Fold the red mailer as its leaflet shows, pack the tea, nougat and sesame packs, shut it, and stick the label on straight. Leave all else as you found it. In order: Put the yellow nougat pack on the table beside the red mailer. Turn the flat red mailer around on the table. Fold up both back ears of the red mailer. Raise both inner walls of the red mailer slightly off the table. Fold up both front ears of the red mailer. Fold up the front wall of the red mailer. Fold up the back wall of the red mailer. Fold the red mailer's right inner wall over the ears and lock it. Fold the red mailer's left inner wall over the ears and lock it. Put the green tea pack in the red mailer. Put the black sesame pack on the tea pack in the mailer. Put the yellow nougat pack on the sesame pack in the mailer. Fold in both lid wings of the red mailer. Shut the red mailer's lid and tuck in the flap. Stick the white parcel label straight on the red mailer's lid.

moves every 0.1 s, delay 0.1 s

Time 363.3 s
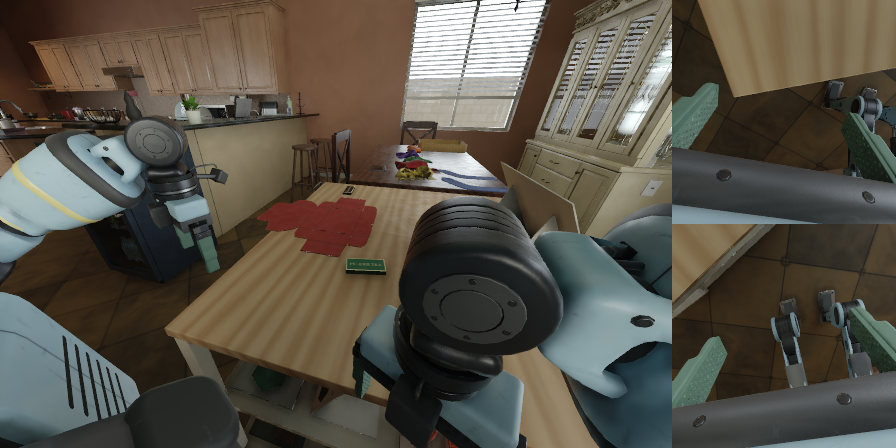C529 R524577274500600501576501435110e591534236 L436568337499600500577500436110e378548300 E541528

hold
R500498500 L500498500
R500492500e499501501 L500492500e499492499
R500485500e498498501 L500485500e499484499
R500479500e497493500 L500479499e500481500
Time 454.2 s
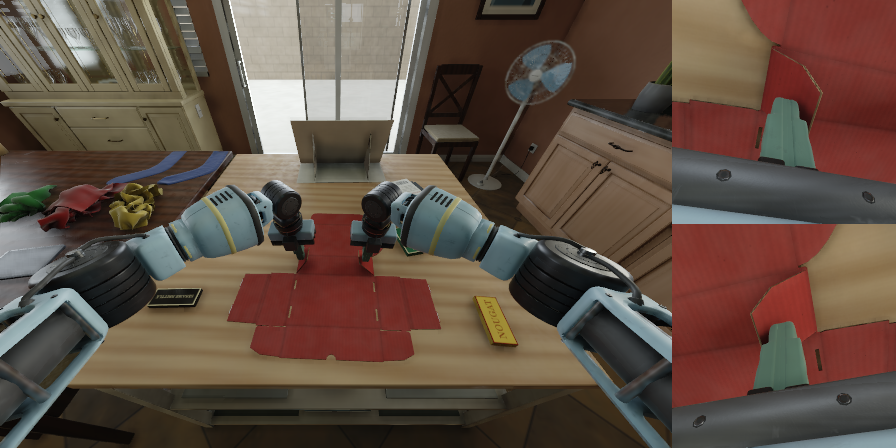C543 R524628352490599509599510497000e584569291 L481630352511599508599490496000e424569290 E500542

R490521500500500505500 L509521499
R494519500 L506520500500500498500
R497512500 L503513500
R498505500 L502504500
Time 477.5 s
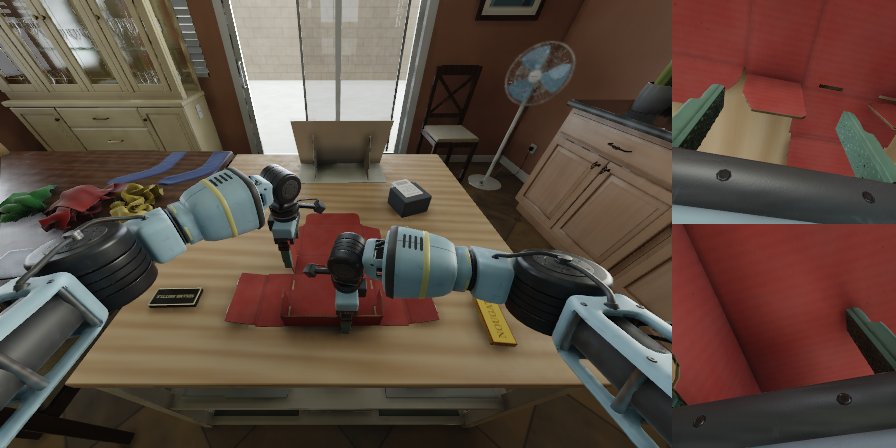C543 R510639319500600503501497600104e582572291 L473625352499600498499498400100e426563292 E500542

L497523501
L497519501e500505499
L498514500
L499508496
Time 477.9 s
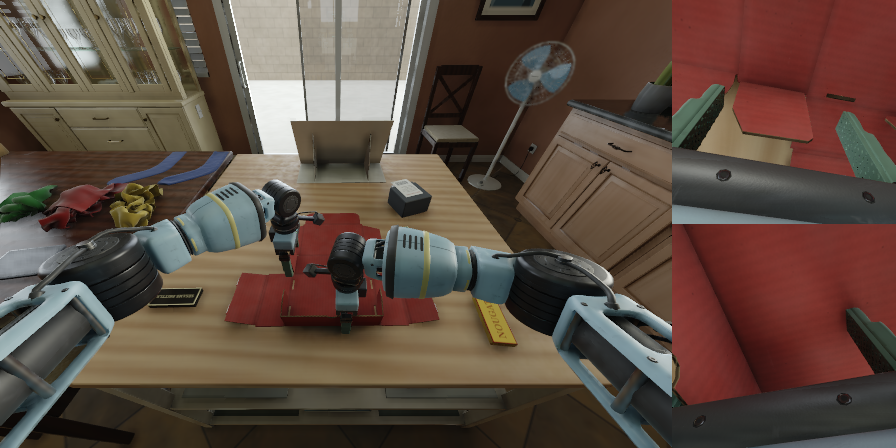C543 R510639319500600503501497600104e582572291 L472632352499600498499498400100e427566292 E500542

L500504492
L500501490
L500500490
L500499490499499499500
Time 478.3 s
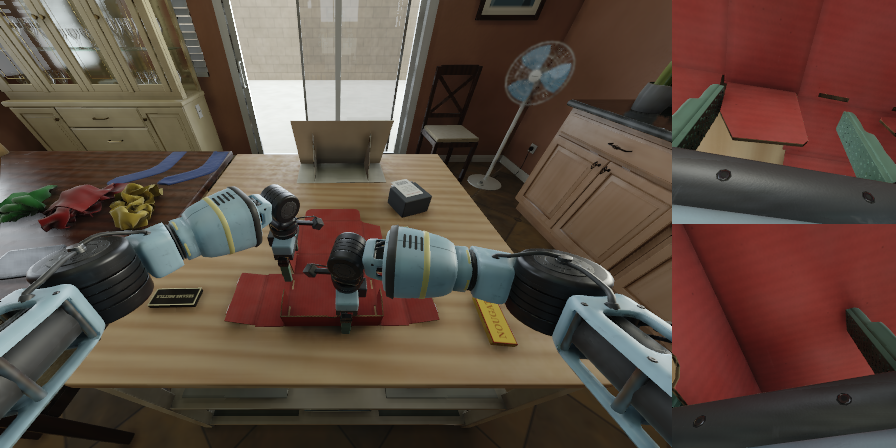C543 R510639319500600503501497600104e582572291 L472632348499600500499500400101e422566290 E500542

L501496491498498499500
L500494491
R502515496 L501494490
L501493488
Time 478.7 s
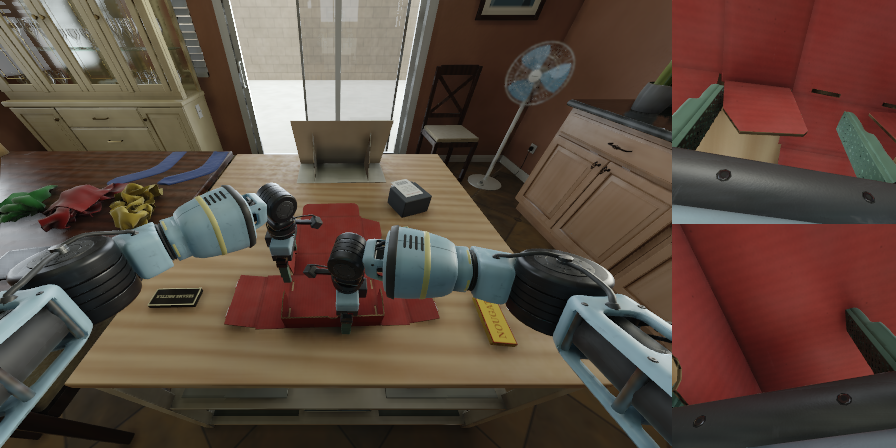C543 R510639319500600503501497600103e582572291 L472628346500600501501501400101e419565290 E500542

L501492486
L501492484
L500494483
L500496482
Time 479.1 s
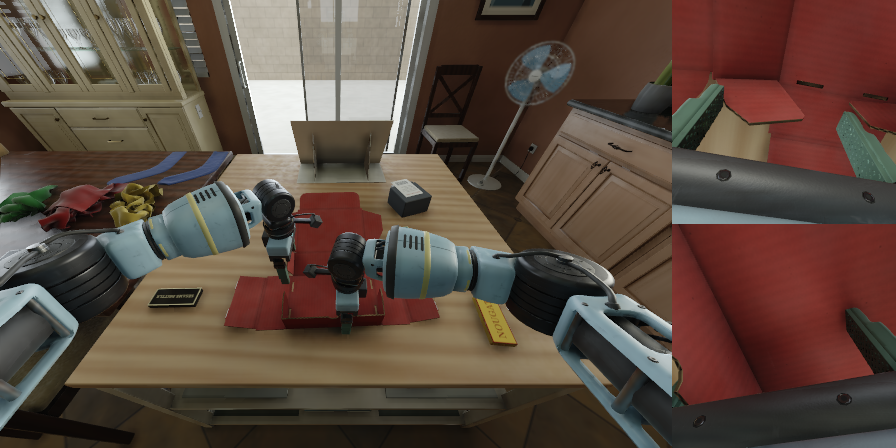C543 R510639319500600503501497600103e582572291 L472623341500600501501501400101e415564289 E500542

L500498481
L500500481
L501502481
L500504480e492499497
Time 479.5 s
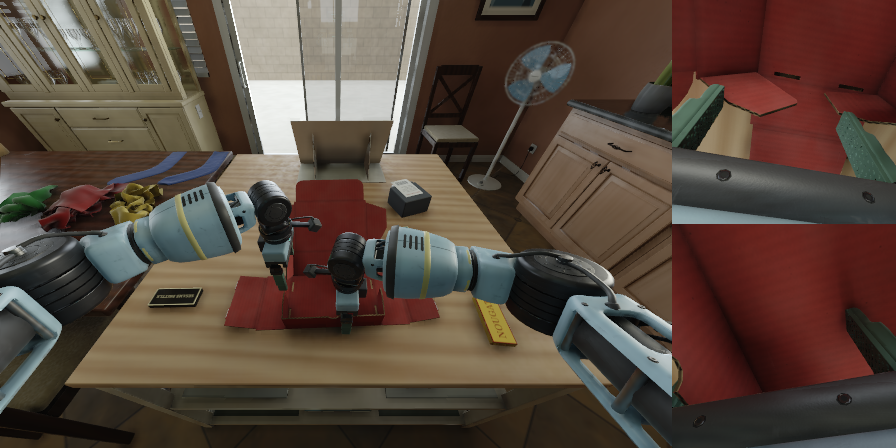C543 R510639319500600503501497600104e582572291 L473621334500600501501501400100e410564287 E500542

L500506481
L500507482
L500509483
L499510488
